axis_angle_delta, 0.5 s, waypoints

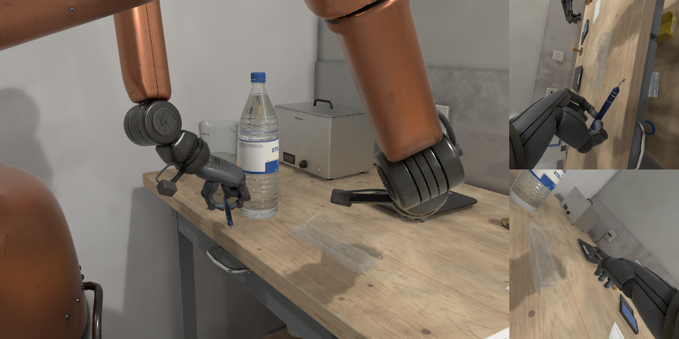R 621 -160 894, 23 23 -95, 75 57 32, 0, tips 54 80 67, 20 68 88, 4 71 93, -11 66 89. L 473 109 872, 21 31 -93, -92 38 -8, 2, tips 15 -27 90, 16 -44 92, 5 -37 56, -9 -35 49. Camera 129 -586 1167, 48 83 -27, 87 -50 -1

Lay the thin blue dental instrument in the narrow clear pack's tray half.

right position: 0.5 0.5 -0.5; rotation: -0.62 -0.16 0.76 3.3; thumb: -0.1 0.0 0.0; index: 0.0 0.0 0.0; middle: 0.0 0.0 0.1; ring: 0.0 0.1 0.1
left position: 8.9 -10.8 -1.0; rotation: 0.05 -0.06 1.00 20.6; gripper: 0.0; thumb: 0.0 -0.2 -0.1; index: 0.1 0.4 -0.2; middle: 0.0 0.0 -0.1; ring: 0.0 0.0 0.0
